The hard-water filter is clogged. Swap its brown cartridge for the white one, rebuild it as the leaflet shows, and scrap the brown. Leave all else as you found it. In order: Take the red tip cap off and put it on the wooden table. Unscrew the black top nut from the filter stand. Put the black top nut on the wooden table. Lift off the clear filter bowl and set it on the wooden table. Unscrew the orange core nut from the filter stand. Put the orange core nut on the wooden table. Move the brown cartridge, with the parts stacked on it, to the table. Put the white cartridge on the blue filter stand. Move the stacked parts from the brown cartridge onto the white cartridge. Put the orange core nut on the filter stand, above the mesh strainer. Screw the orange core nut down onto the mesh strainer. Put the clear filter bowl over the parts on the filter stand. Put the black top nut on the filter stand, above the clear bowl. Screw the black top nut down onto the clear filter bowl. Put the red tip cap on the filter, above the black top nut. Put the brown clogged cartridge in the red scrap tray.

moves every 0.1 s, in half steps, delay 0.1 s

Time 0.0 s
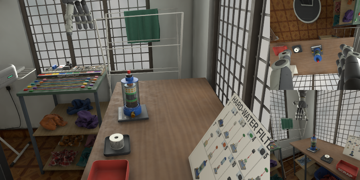C523 R438537526500600500519500598152t500408676i530590678m500590678r470590678e343456501

hold
B505500500
B517500500
B532500500
B544500499
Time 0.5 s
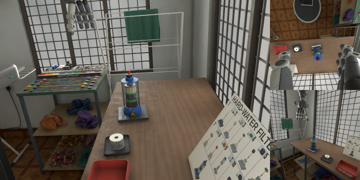C523 R444536525501600500519500598152t500408676i530590678m500590678r470590678e350456500

B551500499
B553500500
B549500500
B539500499
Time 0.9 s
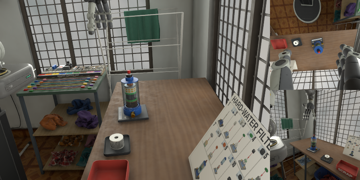C523 R468537520500600500519500598152t500408676i530590678m500590678r470590678e372456495

B525500499
hold
hold
hold
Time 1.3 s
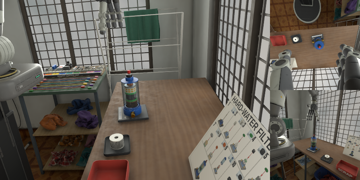C523 R473537519500600500520500598152t500408676i530590678m500590678r470590678e379456494

hold
hold
hold
hold
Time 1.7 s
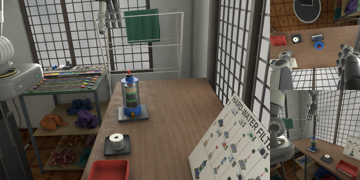C523 R474537519500600500520500598152t500408676i530590678m500590678r470590678e379456494

hold
hold
hold
Ri500507497r500507497
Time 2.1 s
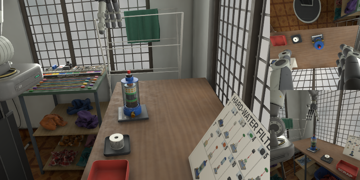C523 R474537519500600500520500598152t500408676i530590678m500590678r470590678e379456494

Ri500517491r500517491
Ri500523487r500523487
Ri500522486r500522486
Ri500515489r500515489
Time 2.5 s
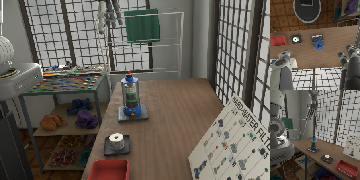C523 R474537519500600500520500598152t500407676i530613666m500590678r470613666e379456494

Ri500511492r500511492
hold
Ri500504497r500504497
R503506501t500505500m500495500
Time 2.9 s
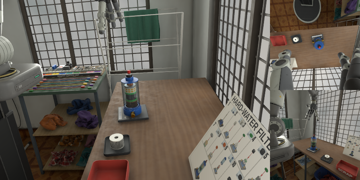C523 R474537519500600500520500598152t500407676i530624658m500590678r470624658e379456494

R512528504t500512500m500488500
R521554508t500511500m500489500
R532580513t500510499m500490499
R538596516500498500500t500508499m500490499
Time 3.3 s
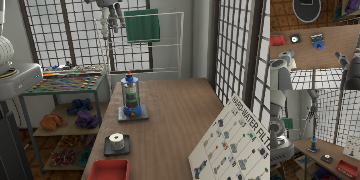C523 R478548520499600500520500598133t500420676i530625657m500577678r470625657e386458494

R540604515t500507500m500489500
R540604515501498497500t500507500m500488500
R537598514t500507500m500488500
R535588514501498497500t500507500m500488500
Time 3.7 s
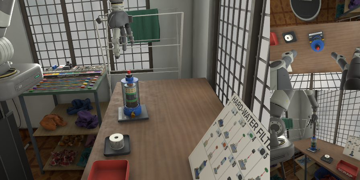C523 R487571524499600500518501598110t500429676i530625657m500562678r470625657e401464494

R527566509t500508499m500488500
R518544505t500508499m500488499
R507522503t500509500m500488494
R501510502t500509500m500488488
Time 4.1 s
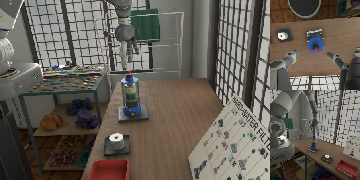C523 R491581525499600500518501598089t500436676i530625657m500549677r470625657e408469495

R500504500t500510500m500487484
Rt500510500m500489489
Rt500510498m500490494
Rt500512491m500491498
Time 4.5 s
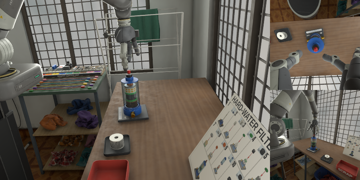C523 R491582525500600500518500598059t500449676i530625657m500531661r470625657e408469495

Rt500512486
Rt500512485m500495500
Rt500511490m500495500
Rt500508495m500496500
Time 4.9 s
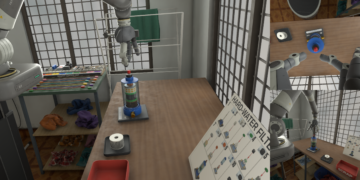C523 R491582525500600500518500598035t500465659i530625657m500523660r470625657e408469495

Rt500506499m500497500
Rt500505500
Rt500507500
Rt500506500
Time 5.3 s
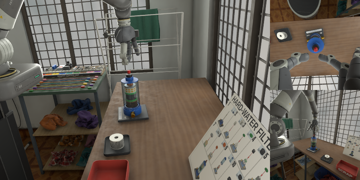C523 R491582525500600500518500598025t500472658i530625657m500520660r470625657e408469495

Rt500505500
R501514502t500500499m500498499
R502538503t500502498i500497502m500493497r500497502
R505554504t500501500i500499500m500498500r500499500
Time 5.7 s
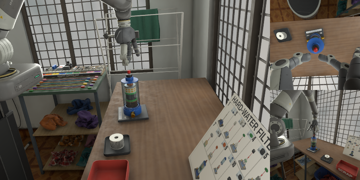C523 R491586525500600500518500598019t500476657i530624658m500518659r470624658e410470495

R504556502t500503499i500498501m500496498r500498501
R501548502t500501501i500503498m500504502r500503498
R498534501
R499518498m500504502
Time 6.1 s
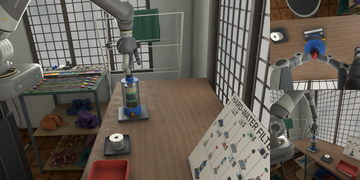C523 R492597526500600500518500598018t500477657i530625656m500518659r470625656e415474496

R499506498
Rt500500501
Rm500502501
Rm500503502
R500506500t500499502
hold
R498504501t500504501m500497501
R497498499m500496501
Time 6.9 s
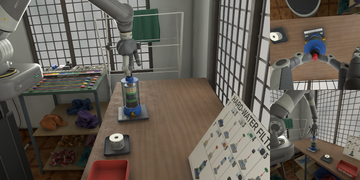C523 R492597526500600500518500598017t500479657i530624657m500519659r470624657e415474496

R496498500t500504501
Rt500498500m500495500
R498498501t500505497i500499501m500491495r500499501
Rt500512493i500495504m500481488r500495504
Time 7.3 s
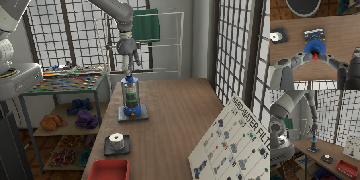C523 R492596526500600500518500598012t500480658i530624657m500516660r470624657e414473496

Rt500518489i500492507m500475482r500492507
Ri500492506m500476484r500492506
R498498501500498500500t500517490i500492506m500474484r500492506
R498496501i500492506r500492506
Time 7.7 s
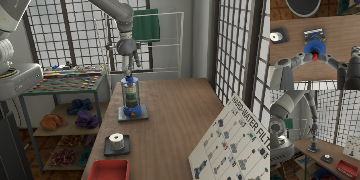C523 R492597526500600500518500598008t500483657i530615665m500514659r470615665e414474496

R498494501i500492505r500492505
R498492501i500492505r500492505
R498490501
R498486501i500494503r500494503
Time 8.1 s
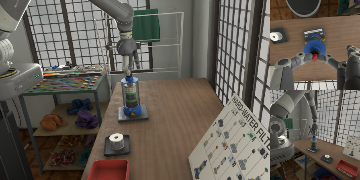C523 R492596526500600500517500599008t500483657i530606671m500514659r470606671e414473496

R500488500
R500492500i500495503m500474483r500495503
R500494500i500495502r500495502
R499492498
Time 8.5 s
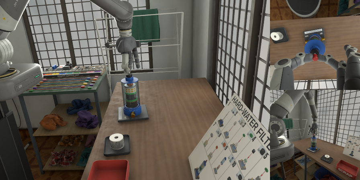C523 R491594526500600500517500599008t500483657i530600674m500514659r470600674e413472496

hold
R500498500t500516491i500498501r500498501
hold
hold
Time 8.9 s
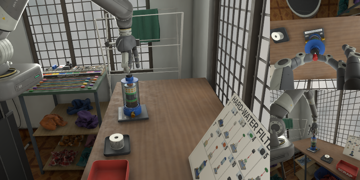C523 R491593526500600500517500599008t500483657i530595676m500514659r470595676e413472496

hold
R500492500t500513493i500498501m500478486r500498501
R500486500t500510495m500483490
R499488498t500507497m500486493
Rt500506498m500488494
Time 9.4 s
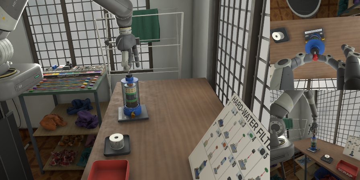C523 R491591526500600500517500599009t500483657i530594677m500515660r470594677e412472495

Rt500505498m500490494
Rt500504498i500501499m500491495r500501499
R499500506500502500500m500493496
R492504524500510500500t500503499m500494497
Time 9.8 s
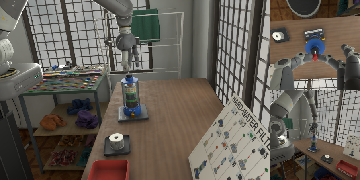C523 R491591526500600500517500599010t500482657i530594677m500515660r470594677e412472495

R485512547500520500500t500502499i500503499m500495497r500503499
R477528569500530500500t500501500i500506498m500496498r500506498
R472542582500538500500i500509496r500509496
R472560579500540500500i500509495m500497498r500509495
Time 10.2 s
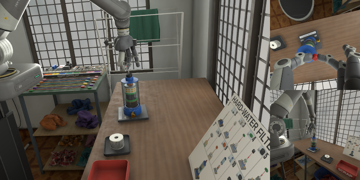C523 R487597541500600500539500592011t500481658i530600674m500515660r470600674e413473503

R475572573502540499500i500509495r500509495
R479584561502540499500i500508495r500508495
R483592551502540499500i500507495m500497499r500507495
R483596544502538499500t500501500i500506496r500506496
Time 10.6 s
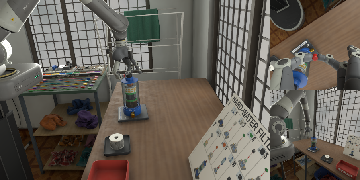C523 R482615555499600500566500575011t500481658i530610668m500516660r470610668e419481515

R486598537499534498500i500505497r500505497
R488600534501530497500i500503498r500503498
R491602527502528499500t500501499i500502499r500502499
R495592518502522499500i500502498m500498499r500502498
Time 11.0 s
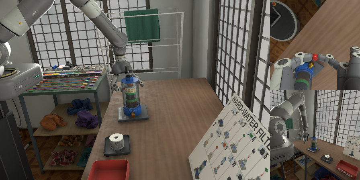C523 R479638563499600499582501557012t500481658i530616664m500516660r470616664e426494526

R498576511502514499500
R499558503
R502542499501502497500
R501528497
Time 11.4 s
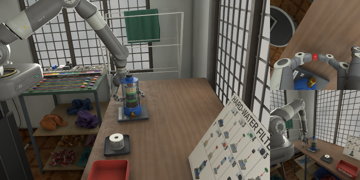C523 R479651564500600500586501551012t500481658i530617663m500516660r470617663e431503530

R499516498
R499506498
hold
R500504500
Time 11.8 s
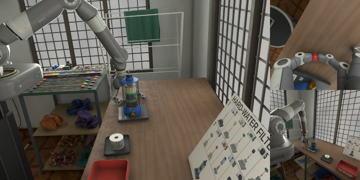C523 R479653564501600500586499551012t500481658i530618662m500516660r470618662e431504531

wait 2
Rt500501500m500499500
Rt500499500m500501500
Rt500498500m500502500
Rt500496500m500504500
Rt500495500m500505500
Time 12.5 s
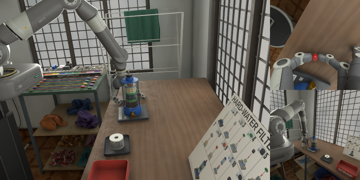C523 R479653564501600500586499551015t500480657i530618662m500518660r470618662e431504531

R499500498t500486501i500504497m500514500r500504497
R499480498t500482502i500505496m500517500r500505496
R499454498499502503500t500483502i500506495m500511500r500506495
R500434500501514502500t500495500m500503500
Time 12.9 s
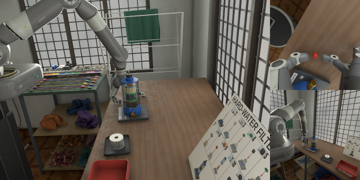C523 R479648564501600500586499550046t500464659i530623659m500533660r470623659e429500530

R500422500500526500500t500502499
R500408500498538501500m500498500
R500394500498544501500t500503500
R499388498499548503500
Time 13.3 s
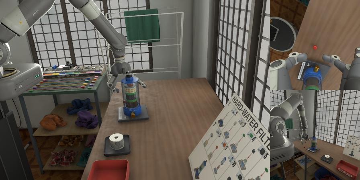C523 R479628564501600500597499525043t500465658i530625657m500532660r470625657e420488528

R500386496499550503500
R501388494498554501500
R505390490498562501500
R507394481501574502500
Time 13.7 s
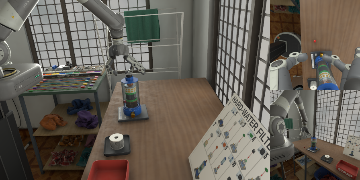C523 R479603563501600500598499482042t500466658i530625657m500532660r470625657e408476525

R510404470501582502500
R515424460498586501500
R518446453498588501500
R520468449499588503500
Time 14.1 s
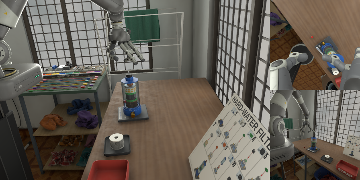C523 R482586554501600500566500425042t500466658i530625657m500532660r470625657e400470523

R519484448499588503500
R520494445498588501500
R518500443497586499500
R518506443500586500500
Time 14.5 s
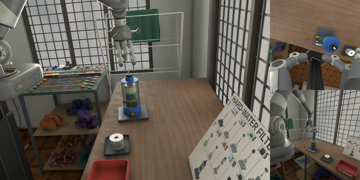C523 R486583542500600500503500400042t500466658i530625657m500532660r470625657e400470523

R520510445500588500500
R521514444500588500500
R518516446500584500500
R514514455497566499500
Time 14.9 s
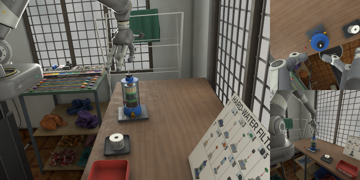C523 R490586530500600501440500420042t500466658i530625657m500532660r470625657e403472525

R510512467497546499500
R505508485500524500500
R502508496500508500500
hold
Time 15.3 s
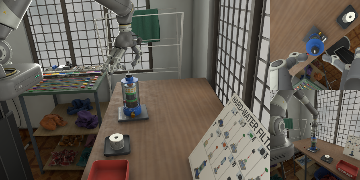C523 R492589525500600500423500436042t500466658i530625657m500532660r470625657e404474526

R500502500
hold
hold
R498508501500536500500
R498520501500572500500
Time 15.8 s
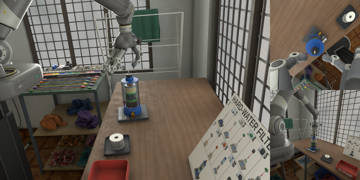C523 R492589525500600500421500439042t500466658i530625657m500532660r470625657e405474528

R499532503500574500500
R499540503500560500500
R500536500499534498500
R499528498499510498500
